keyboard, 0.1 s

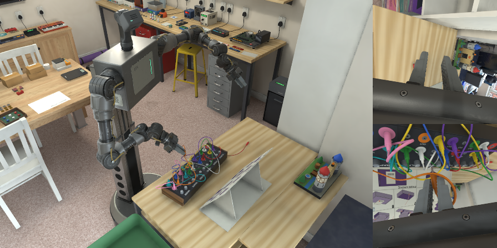R -37 1148 1201, 72 69 -7, 12 -3 99, 10. L 363 990 1674, 65 71 -29, 46 -67 -59, 24. Base. Camera 2115, -1 62 79, 100 2 0

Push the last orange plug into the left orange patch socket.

R> f14 x10
